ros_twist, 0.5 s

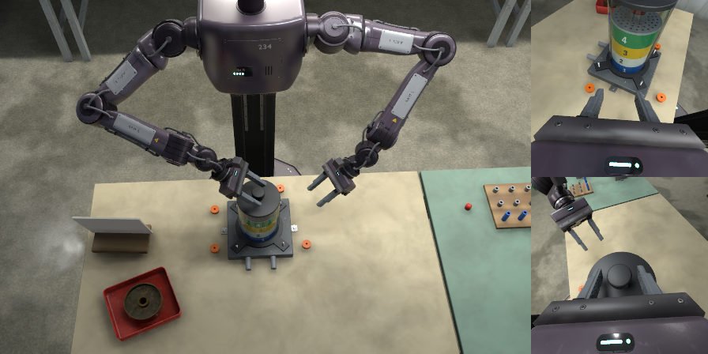R 403 5 235, 20 74 -64, 97 -26 0, 60. L 358 187 135, 29 -71 -64, -93 -38 0, 54. Base. Camera 1251 -11 1643, -54 2 -84, 4 100 0

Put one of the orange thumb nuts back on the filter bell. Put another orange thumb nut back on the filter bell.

right_twist: {linear: {x: -0.047, y: -0.114, z: 0.035}, angular: {x: 0.00, y: 0.00, z: -0.10}}
right_gripper: {position: 0.045}
left_twist: {linear: {x: 0.117, y: 0.000, z: -0.088}, angular: {x: 0.00, y: 0.00, z: -0.08}}
left_gripper: {position: 0.045}
cmd_vel: {linear: {x: 0.000, y: 0.000}, angular: {z: 0.000}}
